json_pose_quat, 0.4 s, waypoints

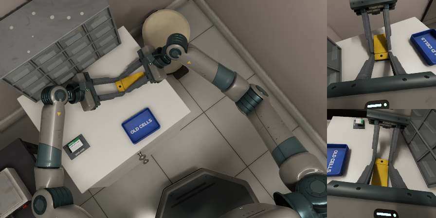R 696 51 27, 7 77 -64, 100 -9 0, 47. L 699 84 18, -7 -76 -64, -100 9 0, 47. Base. Camera 308 101 1269, 18 -10 -98, -47 -88 0
{"right": {"position": [0.696, 0.051, 0.027], "rotation": [0.287, -0.668, -0.610, -0.316], "gripper": 0.047}, "left": {"position": [0.699, 0.084, 0.018], "rotation": [0.314, 0.611, -0.669, 0.285], "gripper": 0.047}, "base": [0.000, 0.000, 0.000]}

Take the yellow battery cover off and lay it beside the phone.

{"right": {"position": [0.697, 0.051, 0.040], "rotation": [0.286, -0.668, -0.610, -0.316], "gripper": 0.039}, "left": {"position": [0.699, 0.084, 0.015], "rotation": [0.315, 0.610, -0.669, 0.285], "gripper": 0.039}}
